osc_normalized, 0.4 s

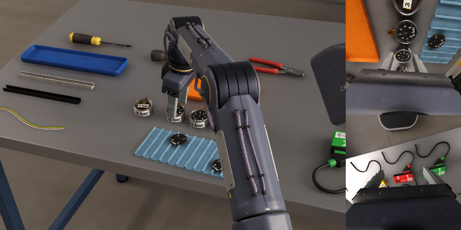R 444 34 192, 0 0 -100, 0 100 0, 110. L 481 651 41, -2 19 -98, -99 -11 0, 53. Camera -485 -27 892, 65 47 -60, 53 -85 -9

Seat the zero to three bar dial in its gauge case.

[0.000, 0.000, 0.000, 0.000, 0.000, 0.000, -1.00, -0.073, -0.042, 0.111, -0.150, -0.016, 0.000, -0.02]
